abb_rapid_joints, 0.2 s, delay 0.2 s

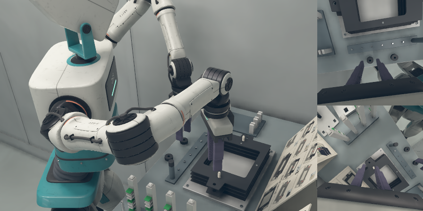R joints 121 44 -111 103 -69 86 -136, 445 -207 130, 0 0 -100, -20 98 0, 36. L joints 135 8 -135 115 -52 46 42, 362 60 35, 0 0 -100, -51 -86 0, 48. Torso joints 352. Base. Camera 348 -1000 828, -5 84 -53, 100 2 -6
T_ROB_R: MoveAbsJ [120.8,43.7,-110.9,103.4,-68.6,86.5,-136.4], vmax, fine, tool0;
T_ROB_R: g_MoveTo 36.3;
T_ROB_L: MoveAbsJ [134.8,7.7,-135.4,114.9,-51.6,46.3,41.6], vmax, fine, tool0;
T_ROB_L: g_MoveTo 48.0;
Set_torso [352.4];
Set_base [0.0,0.0,0.0];

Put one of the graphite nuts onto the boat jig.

T_ROB_R: MoveAbsJ [120.9,43.7,-110.9,103.3,-68.5,86.6,-136.4], vmax, fine, tool0;
T_ROB_L: MoveAbsJ [129.9,8.7,-134.3,115.0,-58.5,46.4,46.4], vmax, fine, tool0;
Set_torso [351.2];
Set_base [-0.1,0.0,0.0];
